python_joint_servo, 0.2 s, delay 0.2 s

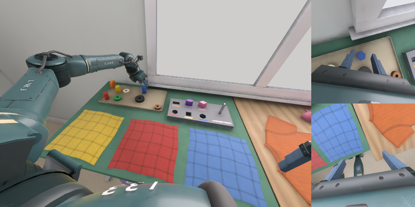R joints 106 69 -89 131 -76 98 -117, 328 -257 965, 0 0 -100, 0 -100 0, 110. L joints 93 48 -106 62 -79 49 -5, 661 366 861, 47 -15 -87, -30 -96 0, 49. Torso joints 317. Base. Head 24 41. Camera 106 34 1253, 69 31 -66, 41 -91 0
right.servo_j([1.845, 1.205, -1.561, 2.281, -1.321, 1.707, -2.048])
right.gripper.move(0.110)
left.servo_j([1.624, 0.834, -1.856, 1.090, -1.380, 0.855, -0.085])
left.gripper.move(0.049)
torso.move(0.317)
base.move(0.000, 0.000, 0.000)
head.move(0.421, 0.720)

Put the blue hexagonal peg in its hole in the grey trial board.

left.servo_j([1.626, 0.830, -1.860, 1.083, -1.385, 0.861, -0.082])
